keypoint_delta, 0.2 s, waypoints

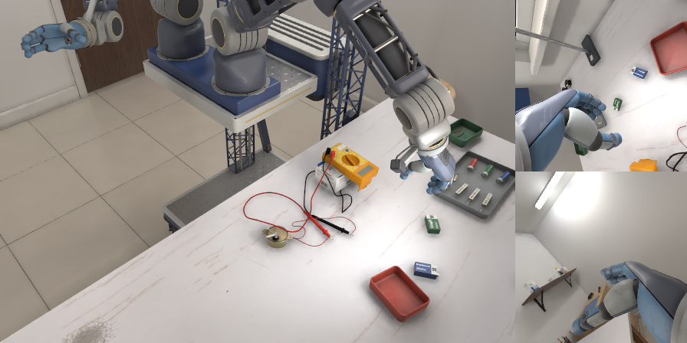R -399 382 832, 37 -17 -91, -93 -12 -35, 81, tips 13 -10 103, 18 89 104, 3 90 105, -11 90 102. L 319 609 668, -21 88 43, -90 -34 26, 45, tips 13 -10 104, 18 -69 106, 3 -68 105, -10 -69 102. Camera 791, 0 66 76, 100 1 0

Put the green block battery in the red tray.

R500500500499500501499500501 L540579486538498531558468547t500500500i500499499m500500500r500500500
